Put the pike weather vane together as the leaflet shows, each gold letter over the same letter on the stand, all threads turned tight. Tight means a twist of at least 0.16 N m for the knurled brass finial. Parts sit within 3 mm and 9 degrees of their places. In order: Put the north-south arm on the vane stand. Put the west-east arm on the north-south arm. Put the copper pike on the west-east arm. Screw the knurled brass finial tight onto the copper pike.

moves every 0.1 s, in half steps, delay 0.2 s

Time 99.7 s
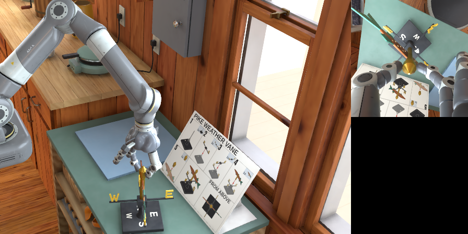C532 R487751553500600500424500565030t500473676i530602674m500525678r470599675e416637606

Ri500513491m500501500r500514491
Ri500515489r500518489
R500502500500480500500i500514489r500517488
R500502500500454500500i500510492r500511491
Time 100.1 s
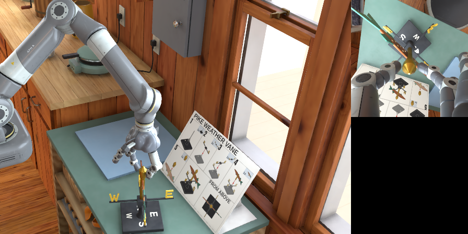C532 R487751553500600500424500564034t500470676i530611668m500527678r470608669e416637606

R498500501500428500500i500506495r500506495
R500498500500408500500i500504497r500504497
R500498500500398500500r500502498
R500500500500396500500
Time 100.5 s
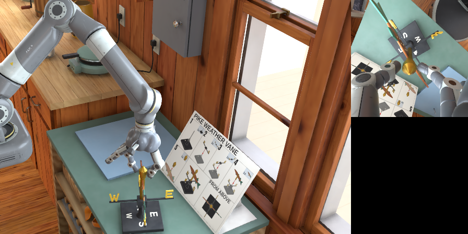C532 R487751554500600500404500527034t500470676i530623658m500528678r470623658e415632599

R500500500500396500500r500501499
R500498500500396500500r500505496
R500498500500398500500r500505496
R500500500500398500500r500502498
